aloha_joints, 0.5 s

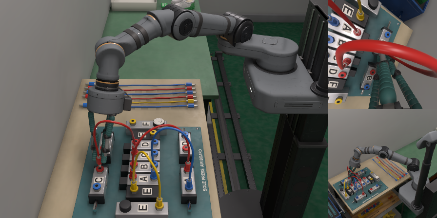R joints 18 -58 63 43 -2 65 -146, 633 386 92, 11 39 -92, 31 86 40, 17. Torso joints 863. Base. Camera 453 1197 853, 0 -81 -59, -100 0 1
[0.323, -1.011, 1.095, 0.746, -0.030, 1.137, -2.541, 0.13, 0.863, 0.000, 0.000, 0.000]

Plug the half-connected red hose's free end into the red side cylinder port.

[0.307, -0.988, 1.144, 0.736, -0.010, 1.113, -2.551, 0.00, 0.863, 0.000, 0.000, 0.000]
